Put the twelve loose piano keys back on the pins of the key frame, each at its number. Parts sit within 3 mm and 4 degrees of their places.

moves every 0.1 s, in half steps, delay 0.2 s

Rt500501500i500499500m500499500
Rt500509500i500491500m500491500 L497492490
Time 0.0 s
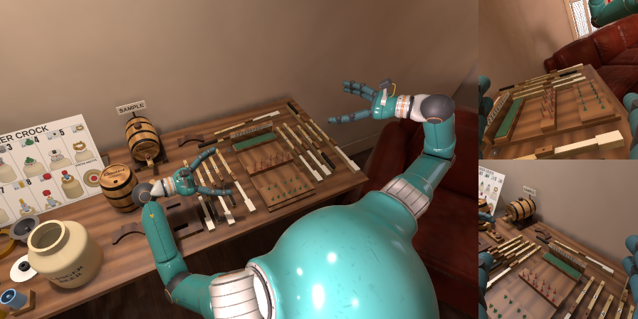C549 R576623414418529549547484587127t500425646i512574647m488574647e664668399 L486670386591507541536535414126t500575645i512426647m488426647e457715312

Rt500512500i500488500m500488500 L492478472
Rt500511500i500489500m500489500 L485460453
Rt500508499i500490499m500490499 L480446437
Rt500507500i500489500m500489500 L477440427
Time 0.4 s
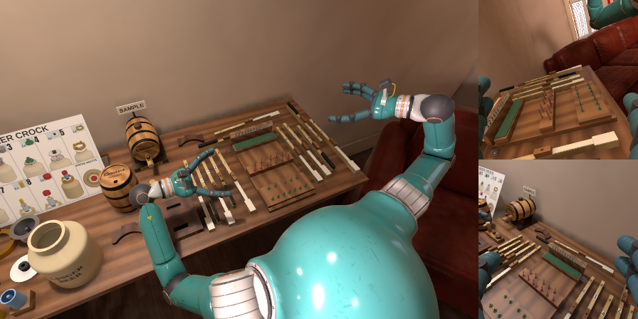C549 R576623414418529549547484587112t500435646i512564647m488564647e664668399 L484667382591507541536535414126t500575645i512426647m488426647e456715311

Rt500506500i500489500m500489500 L477436421
Rt500506500i500488500m500488500 L477432419
Rt500507500i500489500m500489500 L477432419
Rt500507500i500489500m500489500 L477434421
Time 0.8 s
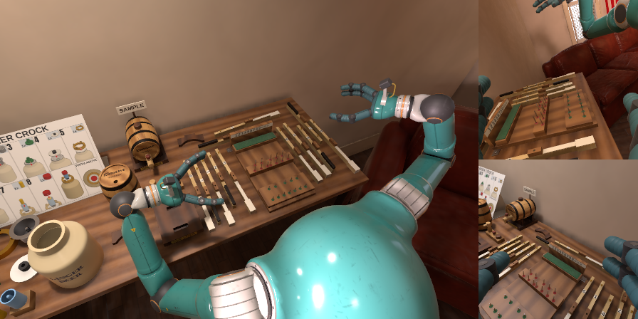C549 R576623414418529549547484587092t500443646i512552647m488552647e664668399 L479654367591507542537535414126t500575645i512426647m488426647e448711306

Rt500508500i500488500m500488500 L477434421
Rt500509500i500488500m500488500 L477432419
Rt500509500i500488500m500488500 L477432419
Rt500509500i500488500m500488500 L475436423
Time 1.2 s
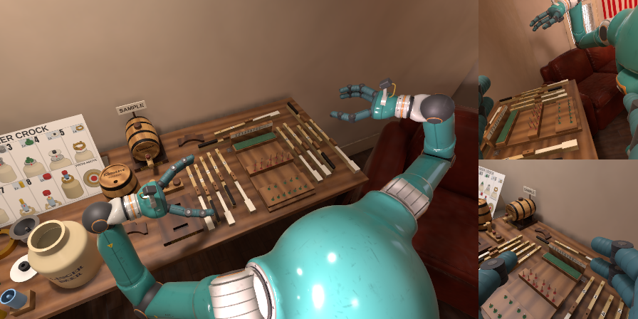C549 R576623414418529549547484587071t500451646i512538647m488538647e664668399 L474639350591507542537535414126t500575645i512426647m488426647e439704301

Rt500509500i500488500m500488500 L477440427
Rt500512500i500487500m500487500 L482448439
Rt500512500i500494500m500494500 L487460455
Rt500512500i500494500m500494500 L492478474
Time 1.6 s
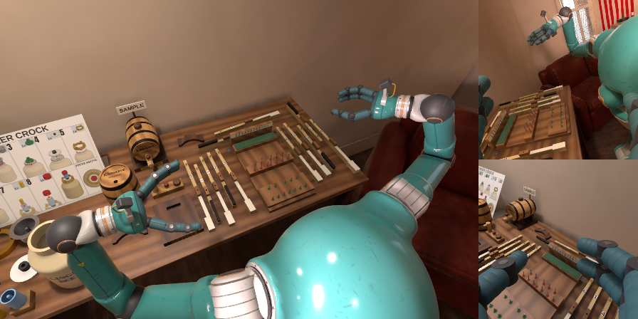C549 R576623414418529549547484587046t500462646i512525647m488525647e664668399 L469626333590507542537535414126t500575645i512426647m488426647e431694295

Rt500513500 L497492490
Rt500503499i500496499m500496499
Rt500511496i500490497m500490497 L500500500
Rt500503499i500498499m500498499
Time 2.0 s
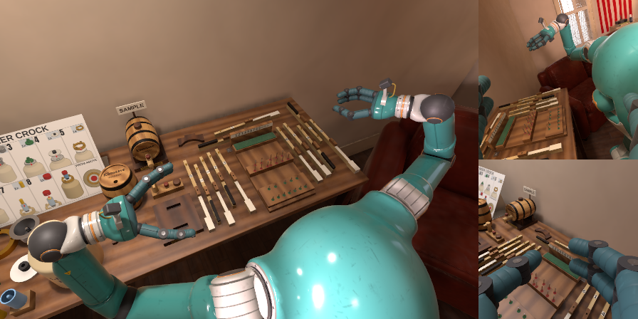C549 R576623414418529549547484587027t500475646i512518647m488518647e664668399 L468622329591507542537535414126t500575645i512426647m488426647e428689293

Rt500510497i500495498m500495498
R498498504502500500500t500500502i500504501m500504501
R495492508504500502500t500501500i500500501m500500501
R491488515508500503500t500504499i500497499m500497499
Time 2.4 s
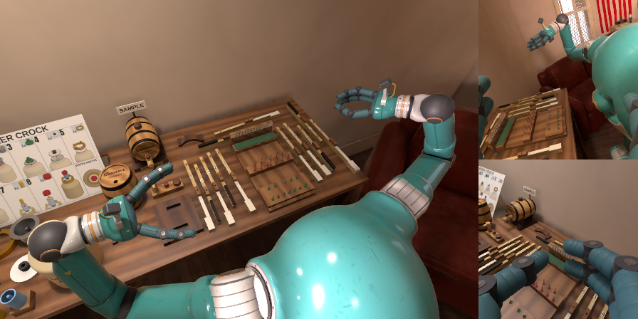C549 R576623414418529549547484587012t500484643i512512645m488512645e664668399 L468622328591507542537535414126t500575645i512426647m488426647e428689293

R487484521512500503500t500499501i500503501m500503501
R486480527516500505500
R482478533518500505500
R480474539522500505500
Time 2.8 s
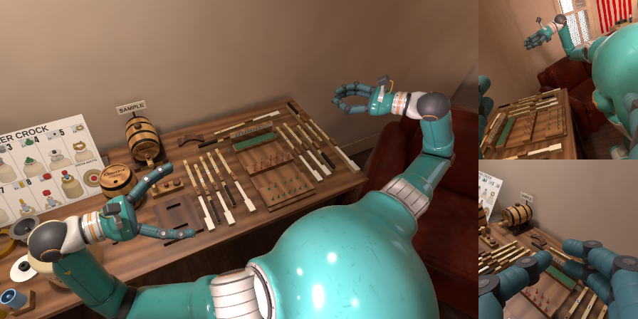C549 R574620418417524551547479586012t500485644i512513646m488513646e664667399 L468622329591507542537535414126t500575645i512426647m488426647e428689293

R479470543528500504500
R477468548532502504500
R475470550536504504500
R473470552542506501500
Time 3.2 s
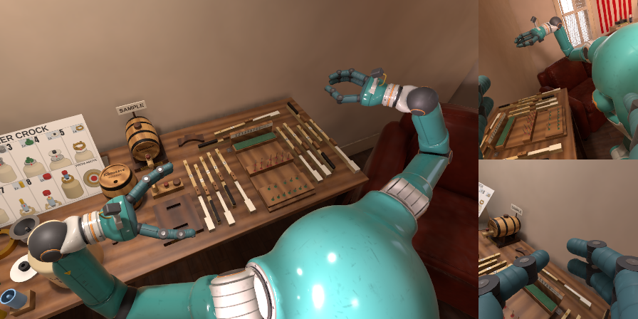C549 R570614427417511554548465581018t500482645i512517647m488517647e662667401 L468622329591507542537535414126t500575645i512426647m488426647e428689293

R471470554546506499500
R469474554550506495500
R467478550556508492500
R463484546559510490500
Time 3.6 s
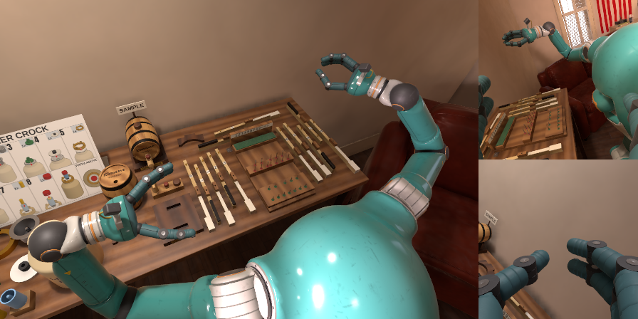C549 R564607438419494558551442564018t500482645i512517647m488517647e660667403 L468622329591507542537535414126t500575645i512426647m488426647e428689293

R459490541565510486500
R454500533569508482500
R447510521573508477500e489500511
R441522510576506473500
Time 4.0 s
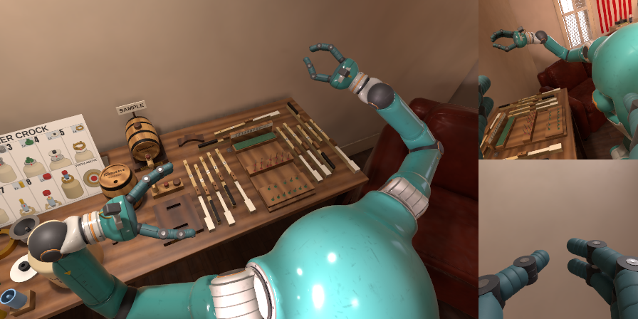C549 R555603448421475556546416527018t500482645i512517647m488517647e657667406 L468622329591507542537535414126t500575645i512426647m488426647e428689293

R434536496578500471500
R431548484576492473500
R436554474565484478500
R444554464555476482500
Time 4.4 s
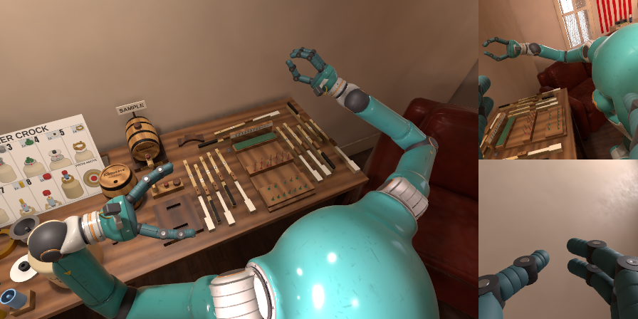C549 R542609448416463540529408475018t500482645i512517647m488517647e654667408 L468622328591507542537535414126t500575645i512426647m488426647e428689293

R455546459545468485500 L500500500
R465540454539464489500
R475532448542462491500
R478530439552462493500
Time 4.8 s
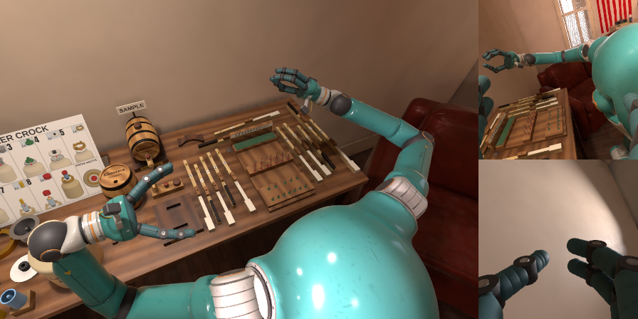C549 R531619441408464512525419447018t500482645i512517647m488517647e652665411 L468622329591507542537535414126t500575645i512426647m488426647e428689293

R480536431568462492500
R479554427586464491500e466466526
R481572429598466490500e467456524
R488586441602468491500e467454522
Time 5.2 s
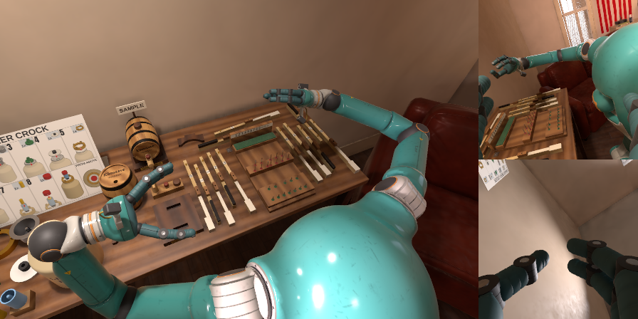C549 R525628425408475468540447425018t500482645i512517647m488517647e647660415 L468622329591507542537535414126t500575645i512426647m488426647e428689293

R497596458604466491500e467456520
R506600476600462490500e467456518
R518598495595460488500e473458514
R529596510591458486500e473460512
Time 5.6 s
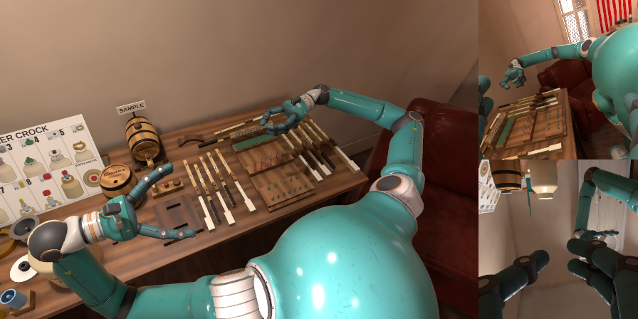C549 R524648414420516443559506419018t500482645i512517647m488517647e640651420 L468622329591507542537535414126t500575645i512426647m488426647e428690293

R538590526585458485500e478458507
R543578541579456481500e480458505
R549566553571458477500e478460505
R552554557563458476500e482460503
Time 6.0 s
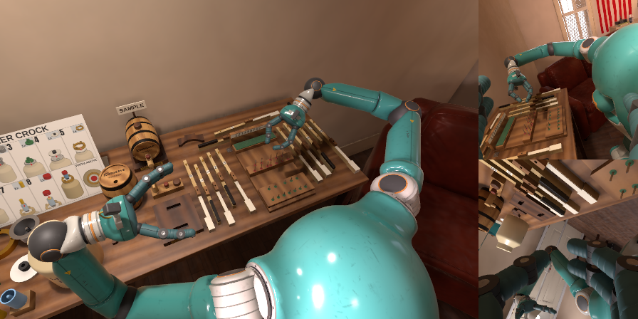C549 R531670417442561446581541459018t500482645i512517647m488517647e635642422 L468622329591507542537535414126t500575645i512426647m488426647e428689293

R556542563556460474500e486464501
R554526563550464475500e488466497
R554518561545468475500e492468497
R552508559539472475500e492470497
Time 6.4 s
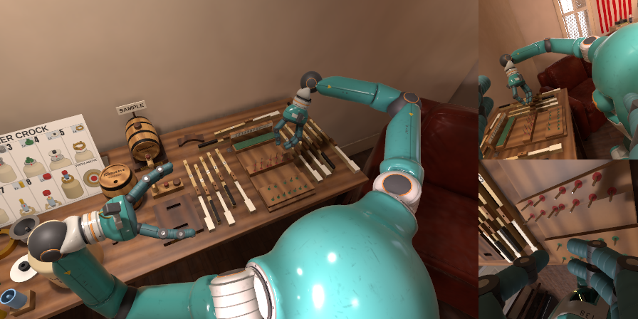C549 R543681430469589467594534504018t500482645i512517647m488517647e631634423 L468621329591507542537535414126t500575645i512426647m488426647e429689293

R548498555533476476500e492474497
R543496547529478476500e490480499
R537494540523482479500e492484499
R530490534517486483500e498482496
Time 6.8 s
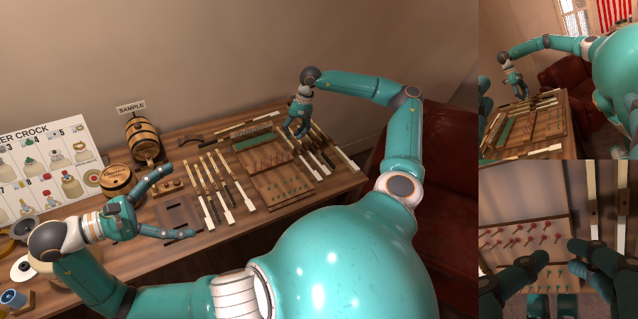C549 R554682443491599488595512530018t500482645i512517647m488517647e629628422 L468622329591507542537535414126t500575645i512426647m488426647e428689293

R526492526513490487500
R517494519509492491500
R511498509506496494500
R504498504
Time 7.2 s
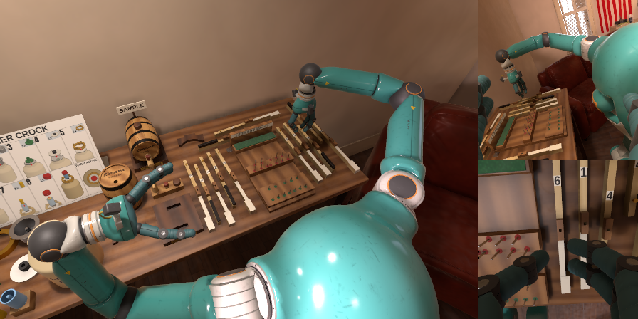C549 R561681450503600500592497540018t500482645i512517647m488517647e628625421 L468622329591507542537535414126t500575645i512426647m488426647e429689293

hold
hold
R500524498
R500550496
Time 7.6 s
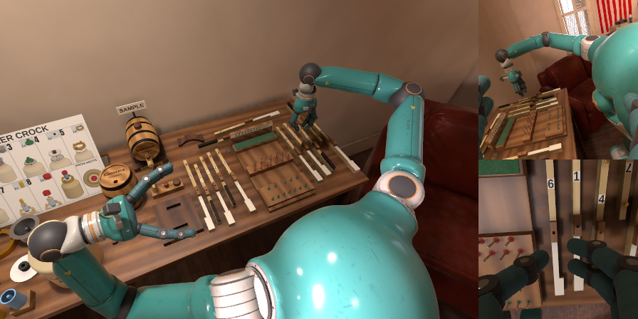C549 R562680451505600502591495541018t500482645i512517647m488517647e628625421 L468622329591507542537535414126t500575645i512426647m488426647e429689293

R501576492
R499586490502502500500
R499576492e500518504
R500554494
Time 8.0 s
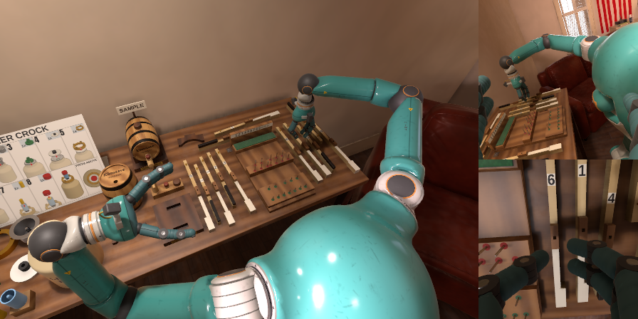C549 R562692450505600502591495540018t500482645i512517647m488517647e629628422 L468622329591507542537535414126t500575645i512426647m488426647e429689293

R500528498
hold
hold
hold
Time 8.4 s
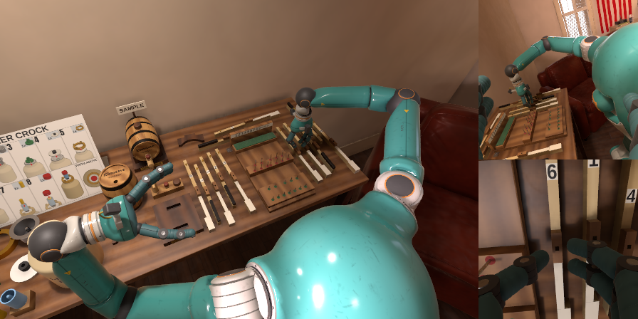C549 R562702449505600503592494540018t500482645i512517647m488517647e629631423 L468622329591507542537535414126t500575645i512426647m488426647e429689293

R500514500
R500528500
R500534500
R500528500
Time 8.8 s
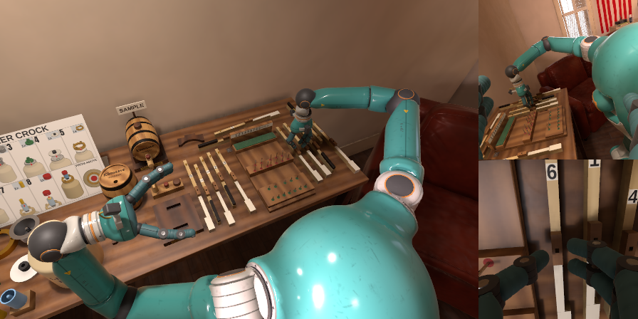C549 R562704449505600503592494540018t500482645i512517647m488517647e629632423 L468622328591507542537535414126t500575645i512426647m488426647e429689293

R500518500
hold
hold
hold
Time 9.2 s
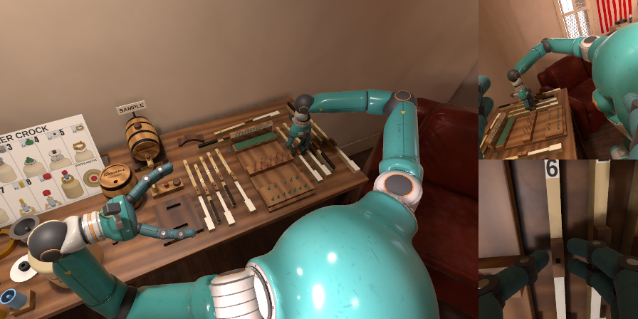C549 R562709449505600503592495540018t500482645i512517647m488517647e628634424 L468622329591507542537535414126t500575645i512426647m488426647e429689293

Rt500505500i500495500m500495500
hold
Rt500505500i500495500m500495500
Rt500505500i500495500m500495500
Rt500502499i500498499m500498499
Rt500507497i500495498m500495498
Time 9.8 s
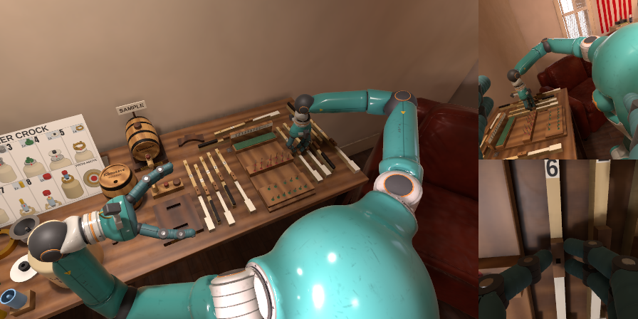C549 R562709449505600503592494540010t500486646i512513647m488513647e628634424 L468622329591507542537535414126t500575645i512426647m488426647e429689293

Rt500511495i500491496m500491496
Rt500513494i500490496m500490496
R500490498t500513494i500490496m500490496
R500470498m500490496
R500444500i500490496
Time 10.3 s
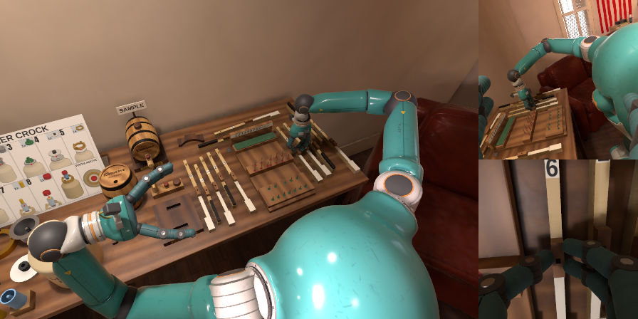C549 R562709449505600503592494540008t500487645i512512647m488512647e628634424 L468622329591507542537535414126t500575645i512426647m488426647e429689293

R498424502t500512495
R494414496
R483412489
R464432474e472470502
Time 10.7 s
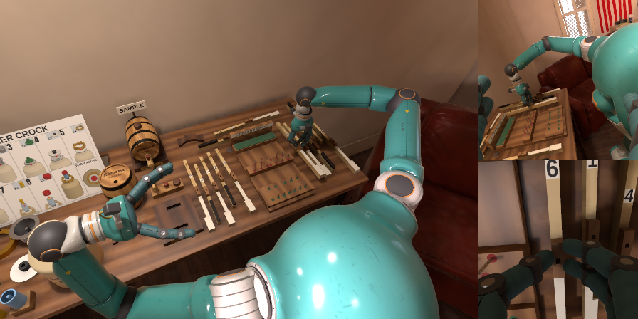C549 R562701449505600503592495540008t500488645i512512647m488512647e629630423 L468622329591507542537535414126t500575645i512426647m488426647e429689293

R439464454
R424488443
R420498439
R420500441
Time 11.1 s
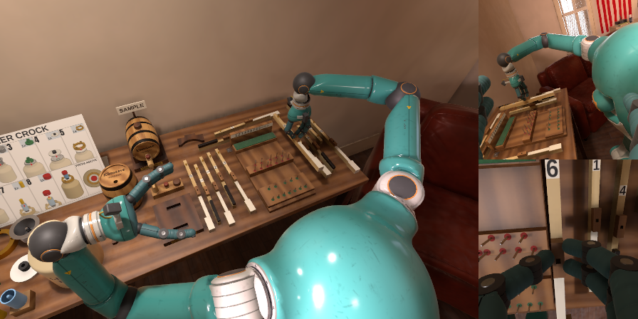C549 R554684443505600503592495540008t500488645i512512647m488512646e624625423 L468622329591507542537535414126t500575645i512426647m488426647e428690293

R424500443498498500500e430494508
R439506454e440492504
R460514470e464498502
R481514487e480508503
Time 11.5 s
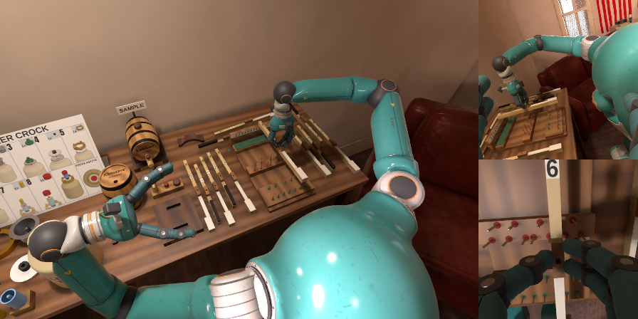C549 R538684431505600502591494540008t500488645i512512647m488512646e609624426 L468622329591507542537535414126t500575645i512426647m488426647e428689293

R494510496e494508502
hold
hold
hold
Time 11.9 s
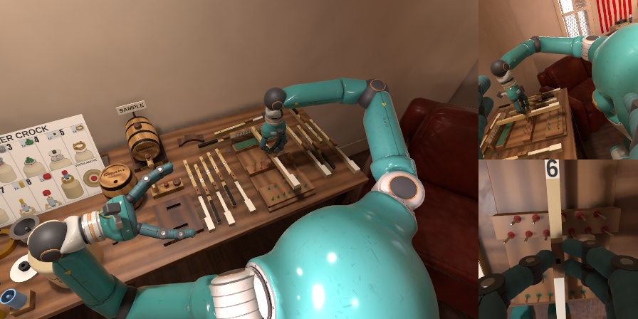C549 R532687427505600502591495540008t500488645i512512647m488512646e604625426 L468622329591507542537535414126t500575645i512426647m488426647e428689293

R498508502504500500500
R496516504508500497500
hold
R500504500504500500500
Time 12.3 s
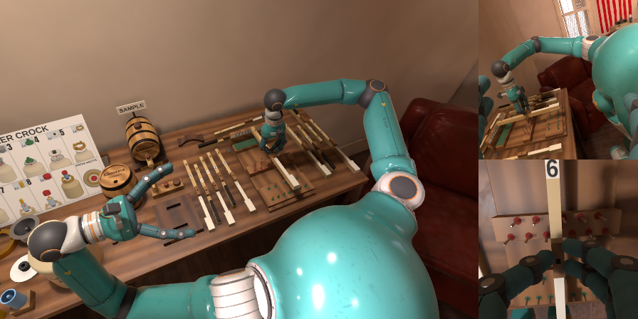C549 R532688427505600504591494540008t500488645i512512647m488512646e604625426 L468622329591507542537535414126t500575645i512426647m488426647e428689293

hold
R500500500500500500500
hold
hold
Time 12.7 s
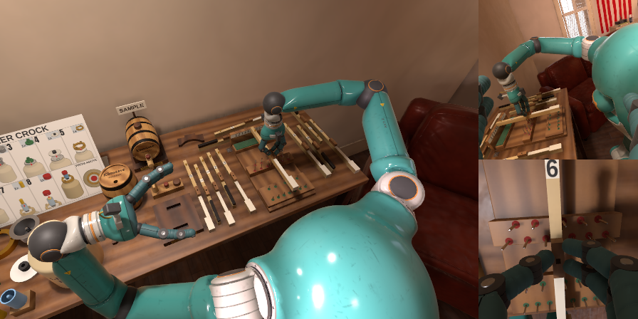C549 R531689427506600506591492540008t500488645i512512647m488512646e603625426 L468622329591507542537535414126t500575645i512426647m488426647e428689293

R502502500
R502506500502500500500
R502510498506500502500
R500512496506500504500
